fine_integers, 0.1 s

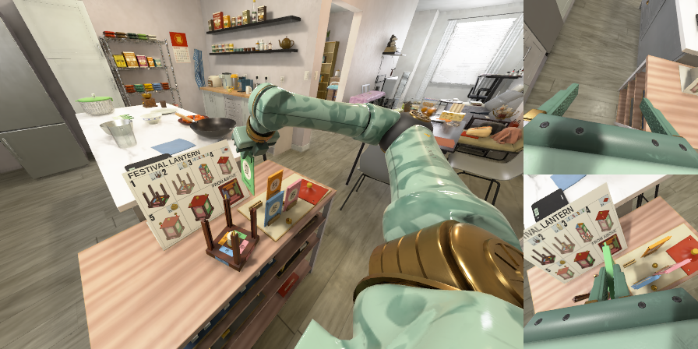R 511 -372 336, 61 -18 -77, -29 -96 -1, 11. L 466 371 293, 67 -1 -74, 0 -100 1, 110. Base. Head -45 33. Camera 137 -63 573, 59 -59 -54, -71 -71 0
51127,-37222,33588,28429,-4352,10276,1128,46564,37133,29317,29255,84,11244,11000,0,0,0,-7835,5738

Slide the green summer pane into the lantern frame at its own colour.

50438,-36073,33543,29195,-2017,10527,838,46579,37161,29295,29256,87,11245,11000,8,8,6,-7829,5739
